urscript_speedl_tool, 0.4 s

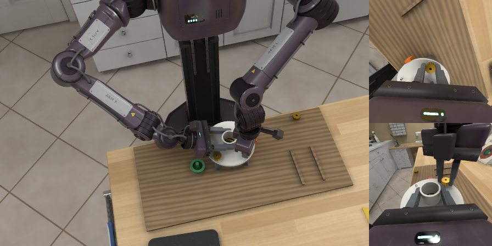R 41 1254 708, 93 34 14, 15 0 -99, 50. L 97 1259 667, 0 100 0, -40 0 -91, 25. Base. Camera 1366, -7 85 52, 100 8 0

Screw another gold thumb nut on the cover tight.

speedl(in_tool([0.000, 0.000, 0.000, 0.00, 0.00, 0.00]), a=5) # right
rq_move(163) # right
speedl(in_tool([0.000, 0.000, 0.001, 0.00, -0.01, 2.24]), a=5) # left
rq_move(255) # left
set_base([0.000, 0.000, 0.000])
